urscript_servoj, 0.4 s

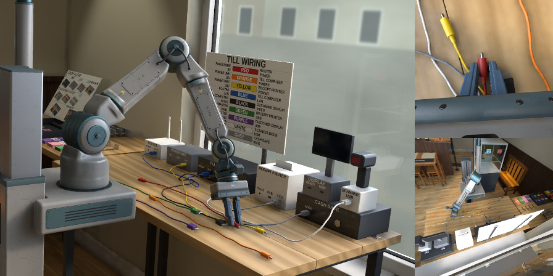R joints -5 47 -42 122 12 12 64, 407 -306 835, -8 -46 -89, -98 17 0, 15. Torso joints 521. Base. Camera -693 -1531 1410, 61 77 -19, 79 -61 7
servoj([-0.0936, 0.8205, -0.7340, 2.1302, 0.2090, 0.2134, 1.1206])
rq_move(220)
set_torso([0.521])
set_base([0.000, 0.000, 0.0000])

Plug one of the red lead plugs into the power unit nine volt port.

servoj([-0.0916, 0.8228, -0.7290, 2.1285, 0.2104, 0.2140, 1.1205])
rq_move(255)
set_base([0.000, 0.000, 0.0005])
